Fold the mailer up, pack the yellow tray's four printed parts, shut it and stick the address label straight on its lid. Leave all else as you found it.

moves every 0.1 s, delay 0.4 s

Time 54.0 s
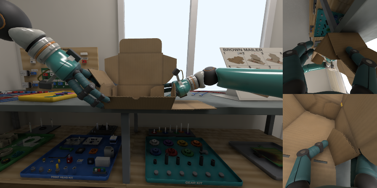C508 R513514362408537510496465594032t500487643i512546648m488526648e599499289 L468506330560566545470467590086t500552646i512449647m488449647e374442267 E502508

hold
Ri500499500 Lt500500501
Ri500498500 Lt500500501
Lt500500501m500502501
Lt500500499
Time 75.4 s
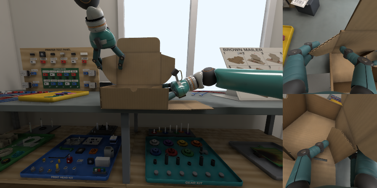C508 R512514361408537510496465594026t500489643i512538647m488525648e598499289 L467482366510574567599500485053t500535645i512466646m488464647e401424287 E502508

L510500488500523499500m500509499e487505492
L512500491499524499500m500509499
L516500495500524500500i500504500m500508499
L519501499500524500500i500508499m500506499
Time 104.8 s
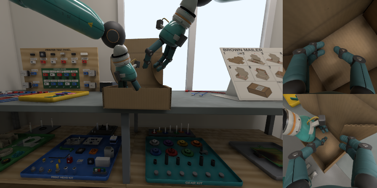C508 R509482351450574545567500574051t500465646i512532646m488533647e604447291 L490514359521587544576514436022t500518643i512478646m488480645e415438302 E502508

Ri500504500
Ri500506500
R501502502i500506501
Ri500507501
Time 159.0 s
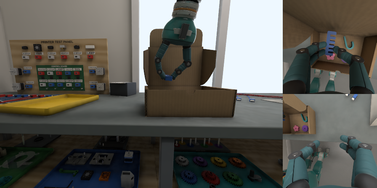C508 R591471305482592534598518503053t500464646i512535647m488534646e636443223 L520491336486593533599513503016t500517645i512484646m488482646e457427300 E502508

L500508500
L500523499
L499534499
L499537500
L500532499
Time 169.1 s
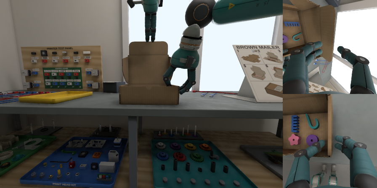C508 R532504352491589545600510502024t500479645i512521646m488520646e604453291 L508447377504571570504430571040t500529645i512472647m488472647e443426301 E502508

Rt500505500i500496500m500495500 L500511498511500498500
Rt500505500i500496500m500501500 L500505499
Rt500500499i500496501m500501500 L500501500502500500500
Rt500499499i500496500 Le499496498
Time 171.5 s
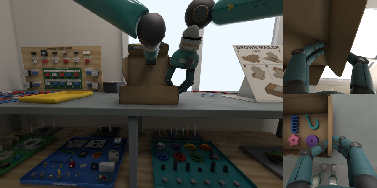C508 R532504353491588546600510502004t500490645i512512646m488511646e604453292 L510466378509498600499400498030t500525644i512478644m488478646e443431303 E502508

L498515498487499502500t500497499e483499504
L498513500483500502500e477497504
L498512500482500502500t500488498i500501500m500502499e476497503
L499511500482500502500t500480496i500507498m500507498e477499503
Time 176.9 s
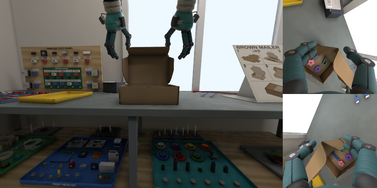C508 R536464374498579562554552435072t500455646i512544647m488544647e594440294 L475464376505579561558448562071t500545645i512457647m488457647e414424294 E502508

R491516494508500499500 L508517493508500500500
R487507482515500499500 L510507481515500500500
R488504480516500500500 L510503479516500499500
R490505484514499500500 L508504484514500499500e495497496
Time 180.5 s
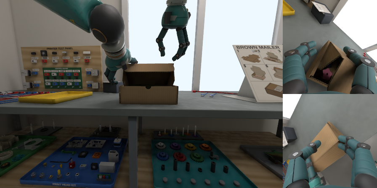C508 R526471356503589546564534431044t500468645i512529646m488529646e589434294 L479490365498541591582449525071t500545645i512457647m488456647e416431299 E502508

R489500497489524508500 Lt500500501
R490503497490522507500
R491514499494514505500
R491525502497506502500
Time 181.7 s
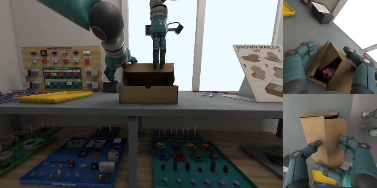C508 R514481353500599511496511401046t500468646i512531647m488531647e572438301 L479488365498541591583450525072t500545646i512457647m488456647e415430298 E502508

L511498518483521511500
L512500518484520511500
L519507523486519510500
Rt500500499 L527519530487517509500
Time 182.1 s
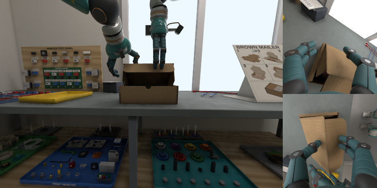C508 R514481353500599511496511401046t500468646i512531647m488531647e572438301 L482484371510557581592463514071t500545645i512457647m488456647e413424294 E502508

L529525533489514507500
L528525530492511505500
L521525520495508504500
L515527509498504502500
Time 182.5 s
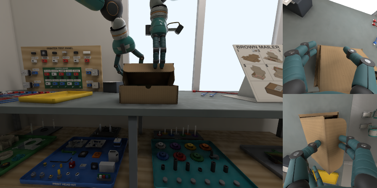C508 R514481353500599511496511401046t500468646i512531647m488531647e572438301 L488484379520577561598480493071t500545645i512457647m488456647e420425297 E502508

L508523501500501501500
Rt500500501 L504516495
L501508495
L500503498
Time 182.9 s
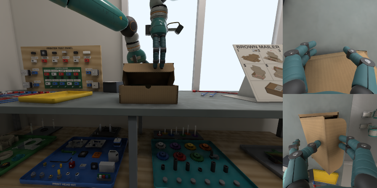C508 R514481353500599511496511401047t500468645i512531647m488531647e572438301 L499496390522586545597486478071t500545645i512457647m488456647e439440307 E502508

hold
hold
R500501500501500500500i500495500m500495500
R500502500502500500500
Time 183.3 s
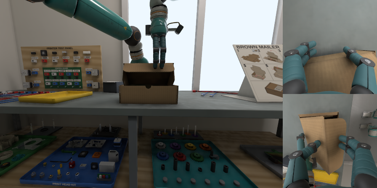C508 R514481353500599511496511401047t500467645i512531647m488531647e572438301 L502503390522587545597487477071t500545645i512457647m488456647e441443308 E502508

R500503500505500500500i500495500m500495500
R500504500509500499500t500504499i500498499m500498499
R500506500515500499500t500507498i500497499m500498499
R500507501521500499500t500508498i500497499m500497499
R500507501524500499500t500505499
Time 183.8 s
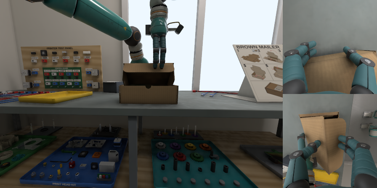C508 R514481353500599513496513401045t500467646i512529647m488529647e572438301 L502503390522587545597487478071t500545645i512457647m488456647e441443308 E502508

R500506502524500499500i500496500m500496500e516495493
R500505502521499499500i500496500m500496500e512497495
R500505502517499499500t500503500
R500507500513500499500
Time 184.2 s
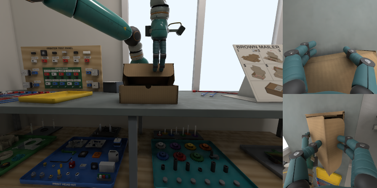C508 R514483353502594534496534406038t500471644i512527646m488527646e579437299 L502503390522587545597487478071t500545645i512457647m488456647e441443308 E502508

R500510497511500500500
R500512495510500500500t500504500i500497500m500497500 Lt500501500
R500513495510500499500
R500514495509500499500
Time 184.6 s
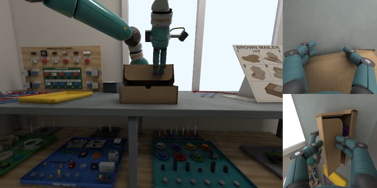C508 R514485355502578562497562422033t500474644i512523646m488523646e584437297 L502504390522587545597487478071t500545645i512457647m488456647e441443308 E502508

R500513495507500500500t500504499i500496499m500497499
R500508497504500500500t500505499m500497499
hold
hold
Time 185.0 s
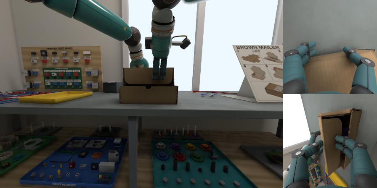C508 R514489353503567574497574433031t500475645i512522646m488522646e586439298 L502504390522587545597487477071t500545645i512457647m488456647e441443308 E502508

R501502503506500499500t500504500i500498500m500498500e498501501
R501502505509499499500t500501500i500499500m500499500 Lt500501501
R501500503497499500500t500498500i500501500m500501500
R501497501482500500500t500496500i500503500m500503500
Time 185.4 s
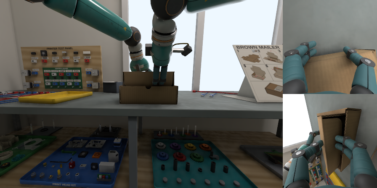C508 R514492352502562579497579438030t500475645i512522646m488522646e586442298 L502504390522587545597487477071t500545645i512457647m488456647e441443308 E502508

R500496498475501501500t500495500i500504500m500504500
R500497495476501501500t500495500i500505500m500505500e498489497
R500501492480500501500t500489500i500513500m500513500e497494499
R499504490485499501500t500489500
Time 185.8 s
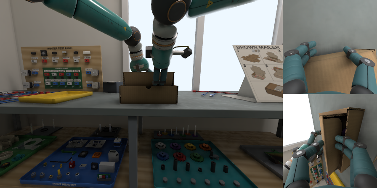C508 R514492352502559581499581441029t500476645i512522646m488522646e586441298 L502503390522587545597487477072t500545646i512457647m488456647e441443308 E502508

R499510492t500491500i500508501m500508501 Lt500501499
R500514494501500500500 Lt500497499i500503500m500503500
R500517496506500499500 Lt500493499i500506500m500506500
R500518497507500500500 Li500505500
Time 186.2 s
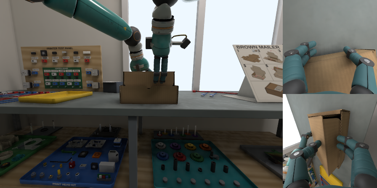C508 R514492350502582557497557418044t500467645i512528646m488528646e585438297 L502504390522587545597487478072t500546646i512457647m488456647e441443308 E502508

R500517498507500500500t500502500 Lt500496500i500502500m500502500
R500514499506500500500t500503500 L499498500t500500501i500499500m500499500
R500511500t500504500i500500499 L497488501t500502500i500497500m500498500
R500507500 L494476501t500503500m500498500
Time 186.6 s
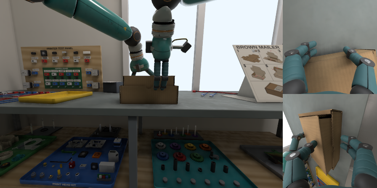C508 R514497347501584555498555416061t500458645i512536647m488536647e586440298 L502504390522587545597487478068t500543645i512459647m488458647e441443308 E502508

R500505500500500500500t500504501 L489464493499501501500t500505500i500496500m500496500
R500505500t500504500 L486459483497502504500t500504500
Rt500505500 L489461473495504511500
R500500499 L494469467492506517500e512473489
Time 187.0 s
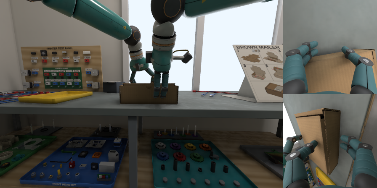C508 R514503346501579562498562421060t500459645i512536647m488536647e586443299 L501502390522587545597487478063t500540646i512460647m488460647e440442307 E502508

R502488496 L498476468491507517500e518477490
R505476494t500505500 L499481474493506514500
R517468492t500502500e518479485 L499489485496503508500
R530467491t500499500
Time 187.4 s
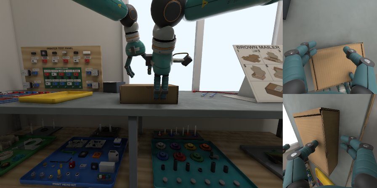C508 R514504346502579562498562421058t500460646i512536646m488536647e586444299 L496485383517590541597494475071t500545646i512457647m488456647e437433304 E502508

R533470491
R528477492
R516487496
hold
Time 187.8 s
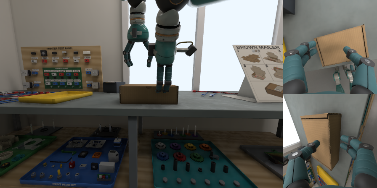C508 R517496344501579562498562421054t500465646i512536646m488536647e590439296 L495477372501595531594509467072t500545646i512457647m488456647e442425300 E502508

hold
hold
R501499502499494497500t500504500i500496500m500495499 L492500504500496494500t500496500i500504500m500504500
R503497505498487493500t500512500i500488500m500488499 L482500510500491488500t500488500i500512500m500512500
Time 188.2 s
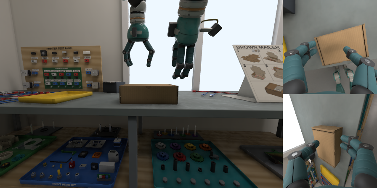C508 R529485341501579562498562421055t500463645i512536646m488536647e601435288 L495477372501595531594510467072t500545646i512457647m488456647e442425301 E502508

R503496508497482490500t500512500m500488500 L474500514501486483500t500488500m500512500
R504496509496479489500t500502500i500499500m500499500 L472500516501484480500t500488500i500512500m500512500
R505496509496478488500t500508498i500494499m500494499 L470500516500484478500t500488500i500512500m500512500
R505496509497477488500t500502500i500499500m500499500e503497496 L470500516501484478500t500488500i500512500m500512500
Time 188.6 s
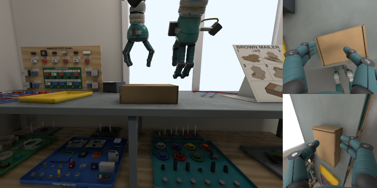C508 R529485341501579561502561421055t500464645i512536646m488535647e601435288 L494477372504595531595507469071t500545646i512457647m488457647e440425301 E502508

R504496509497477488500t500510498i500493499m500492499e503496496 L469500517501483478500t500497499i500503499m500503499
R505495509496477488500t500500501i500499501m500498501 L470500516501483478500t500491497i500508498m500507498
R505495509496477488500t500504499i500497499m500497499 L470500516501483479500t500498500i500502500m500501500
R505495509496476488500t500497501i500500501m500501501 L470501517501484479500t500491498i500507499m500507499
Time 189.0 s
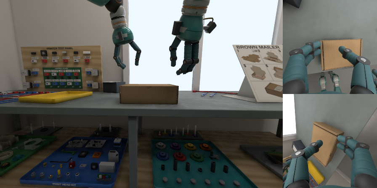C508 R531483345496582557535554423038t500473645i512528646m488527646e603435286 L483477379523591535597479491043t500530646i512471647m488470647e424429300 E502508

R504496509496476488500 L470501517501484478500t500487496i500510497m500510497
R504496509497477488500 L470501516501483478500t500500501i500501500m500500501
R504496509497477488500 L471501516501483478500t500505502i500497501m500498501
R505496509496477488500 L471501516501484479500m500496502e480513490
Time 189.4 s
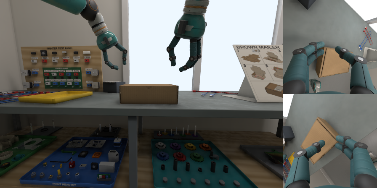C508 R533481348493586550567541439027t500478645i512523646m488522646e604434285 L470477386541579545585449514025t500521644i512479646m488478646e407434296 E502508

R505495510496477488500 L472501515501485480500i500497501e484510492
R504495510497477488500 L474501514500485481500
R503495509497477488500 L478501512500487483500
R504496508497478488500 L483501510501490487500
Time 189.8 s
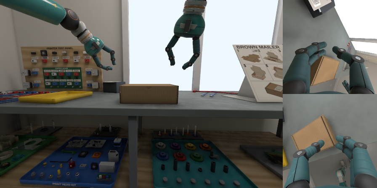C508 R534480352492590543591524465029t500477645i512523647m488523647e602434287 L457477393552563558558424531018t500517644i512483646m488481646e396441292 E502508

R503496507497481490500 L490501505501494493500
R503497507498484491500
R503497505498487493500
R502498504498490495500e494496501
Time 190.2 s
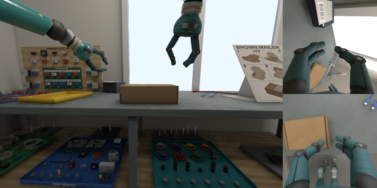C508 R536478356495593536600506498030t500476645i512523647m488523647e597434290 L446477400554547570526412539024t500521645i512480646m488480646e390446289 E502508

R501499502499494497500
hold
R500500500
hold
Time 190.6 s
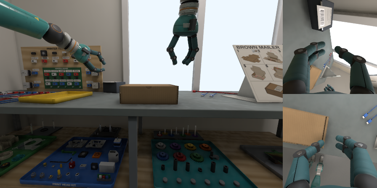C508 R538477359500595531597493523030t500476645i512523647m488523647e593434292 L443477401553543573518410540024t500521645i512480646m488480646e388447288 E502508

L500500501 B501501500
B504505500
B509513500
B514521500
B518526500
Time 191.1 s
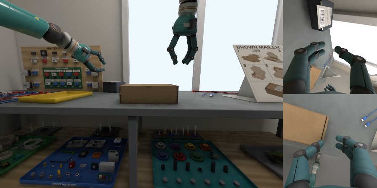C508 R538476359501595530596490528030t500476645i512523647m488523647e592432292 L444477401553543573519410540024t500521645i512480646m488480646e388447288 E502508

B518527500
B516523500
B511515500
B504506500
